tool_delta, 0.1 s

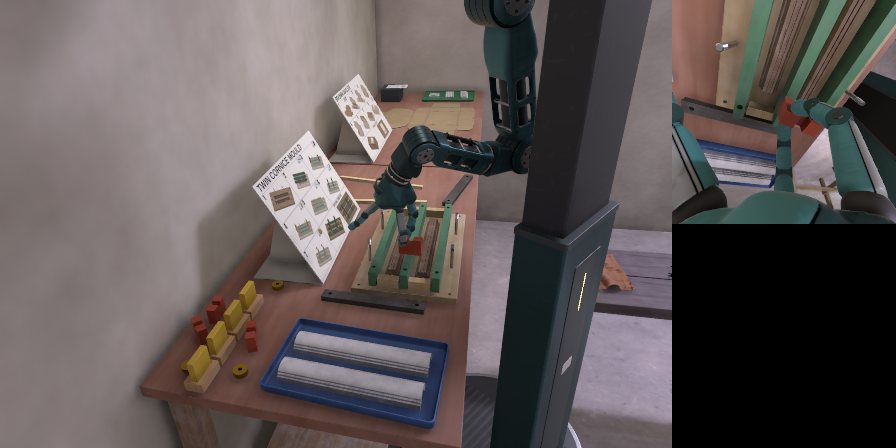R 110 582 994, 9 100 -1, 91 -9 -40, 90, tips 0 -122 127, 16 9 153, -16 9 152. Base. Camera 701, -4 47 88, 100 8 0

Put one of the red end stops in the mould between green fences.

R480523511499499487486t500500500i492496496m507495496 B500500500
